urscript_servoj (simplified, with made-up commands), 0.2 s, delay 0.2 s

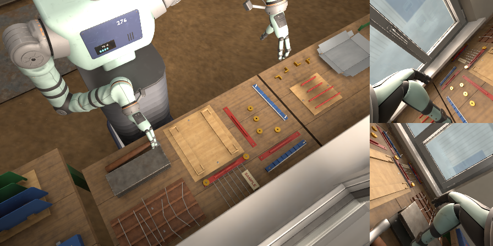R joints 3 9 -51 131 -6 -103 64, 342 -52 138, 31 -14 -94, 94 16 29, 81, tips 13 -10 103, 18 89 104, 3 90 105. L joints -30 85 52 124 108 -84 49, 363 443 360, 0 0 -100, -100 0 0, 81, tips 13 10 103, 18 -89 104, 3 -89 105. Torso joints 260. Base. Camera 713 -111 1001, -37 22 -90, 52 85 0
right: servoj([0.0576, 0.1565, -0.8886, 2.2899, -0.1099, -1.7991, 1.1145])
right: rq_move(0)
right: set_thumb([0.013, -0.010, 0.103])
right: set_index([0.018, 0.089, 0.104])
right: set_middle([0.003, 0.090, 0.105])
left: servoj([-0.5279, 1.4912, 0.9085, 2.1632, 1.8899, -1.4633, 0.8548])
left: rq_move(0)
left: set_thumb([0.013, 0.010, 0.103])
left: set_index([0.018, -0.089, 0.104])
left: set_middle([0.003, -0.089, 0.105])
set_torso([0.260])
set_base([0.000, 0.000, 0.0000])

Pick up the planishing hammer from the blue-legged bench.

right: servoj([-0.0001, 0.1345, -0.8880, 2.3074, -0.0358, -1.9250, 1.1990])
set_base([0.000, 0.000, -0.0001])
